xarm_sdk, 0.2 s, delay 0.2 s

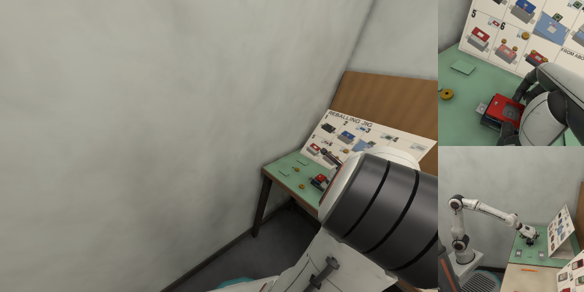R 440 -453 31, 27 10 -96, 38 -92 1, 26, tips 24 35 154, 23 99 157, 9 64 89, -14 61 80, -31 60 72. Base. Camera 28 140 589, 82 -14 -56, -17 -99 0
arm.set_servo_cartesian([440.4, -452.9, 30.9, 179.3, -16.9, 22.7])
arm.set_gripper_position(160)
arm.move_thumb(23.9, 34.6, 154.2)
arm.move_index(23.4, 99.4, 156.6)
arm.move_middle(9.0, 63.9, 89.4)
arm.move_ring(-14.2, 61.0, 79.6)
arm.move_little(-31.0, 59.5, 72.4)
base.move(0.0, 0.0, 0.0)

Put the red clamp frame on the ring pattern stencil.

arm.set_servo_cartesian([440.6, -453.3, 29.3, 179.3, -16.9, 22.7])
arm.set_gripper_position(181)
arm.move_thumb(23.9, 32.6, 155.1)
arm.move_index(23.4, 101.0, 156.8)
arm.move_middle(9.0, 63.6, 89.2)
arm.move_ring(-14.6, 60.8, 79.7)
arm.move_little(-30.3, 59.1, 72.8)
base.move(0.1, 0.0, 0.0)
